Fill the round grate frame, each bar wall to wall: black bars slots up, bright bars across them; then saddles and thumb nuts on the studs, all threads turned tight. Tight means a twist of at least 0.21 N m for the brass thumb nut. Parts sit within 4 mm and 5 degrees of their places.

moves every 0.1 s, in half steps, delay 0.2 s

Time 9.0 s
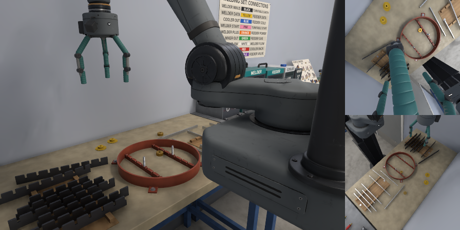C517 R444526434500600500575500566128e491448400

hold
R500506500
R500518500e500518500
R500534500e500536500
R500546500e500544500
R500552500e500542500
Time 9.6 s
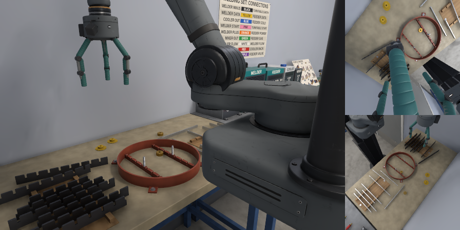C517 R444529434500600500575500566128e491450400

R500546500e500540500
R500538500e500540500
R500532500e502540499
R500518500e502530499
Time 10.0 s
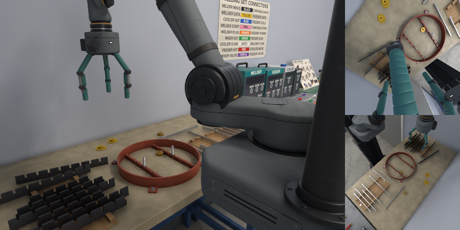C517 R444540434500600500575500566128e491459400

hold
hold
hold
hold
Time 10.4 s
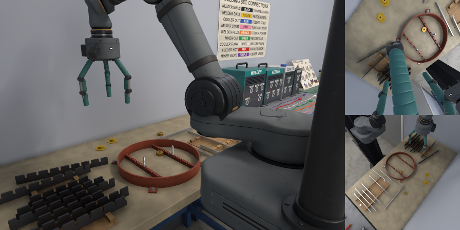C517 R444543434500600500575500566128e492465400

R501504502500498500460
R514514511500490500460
R528526522500480500460
R539536531500472500460
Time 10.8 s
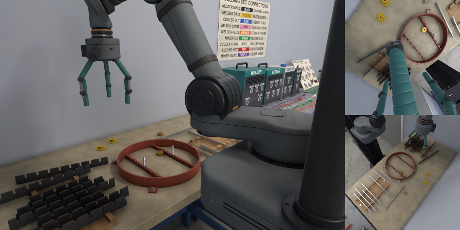C517 R444544435500600500574500568127e492465400

R546542536500468500460
R546544538500466500460
R546544538500466500460
R547544535500466500460
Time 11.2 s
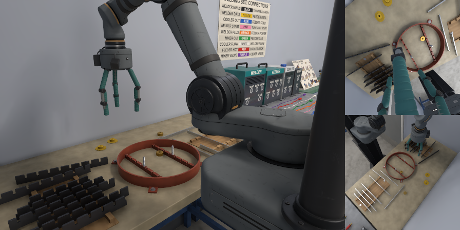C517 R453552442500600500557500582096e495464403

R547544535500466500460
R546544538500466500500
R546544538500466500500
R546542538500466500500
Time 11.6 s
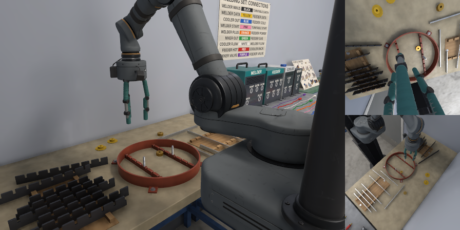C517 R464562450500600500533500594060e500464410

R548542537500466500500
R547544535500466500500
R546544536502466499500
R542546533502466499500
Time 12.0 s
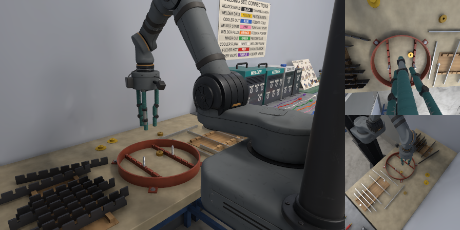C517 R474572458500600499507501600042e503466418

R536550530500468500500
R525562521500480500500
R514568511
R506556504502498499500
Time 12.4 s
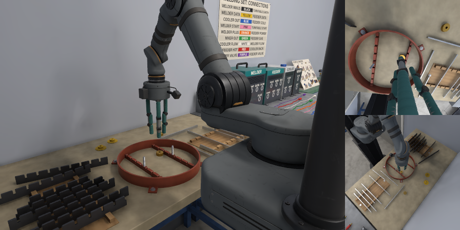C517 R483583466500600500482500598042e506470427

R503540501
R500520500
hold
hold
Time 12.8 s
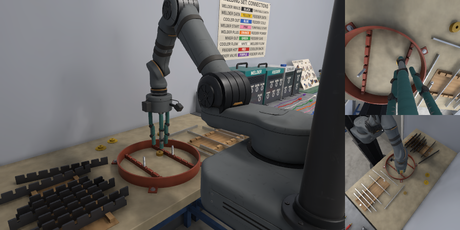C517 R484595467500600500480500598042e504475434

hold
hold
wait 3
R499512498
R498526496
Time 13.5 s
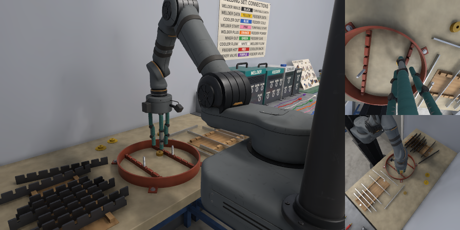C517 R484595467500600500480500598042e503476434

R498530496
R498528496
R499524498
R501522497
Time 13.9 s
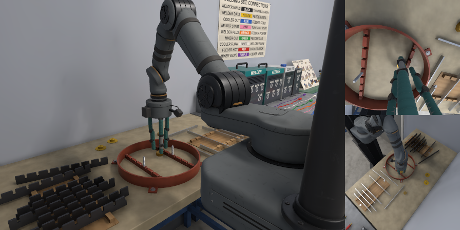C517 R484600466500600500480500598042e502478436

R497522495498500501460
R494518492496500502460
R490516489496500502460
R490514487496500502460
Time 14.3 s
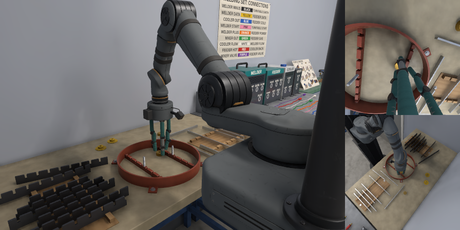C517 R485601467500600502481498598042e501479437

R486516484496500502462
hold
hold
hold
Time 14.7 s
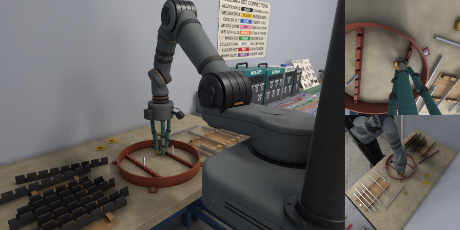C517 R486601468501600503481497598034e502479437

R496502502500500500500
hold
hold
R497504499
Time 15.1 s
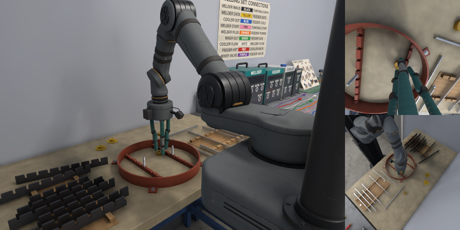C517 R485601468501600503481497598034e501479436

R500500500500500500500
hold
hold
hold
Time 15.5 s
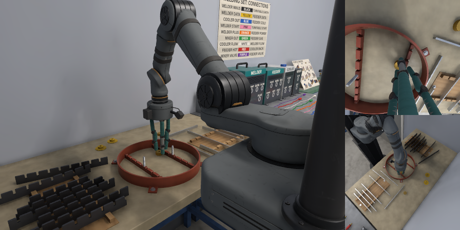C517 R485601468501600503481497598034e502479436

hold
hold
R500500500500500500512
hold
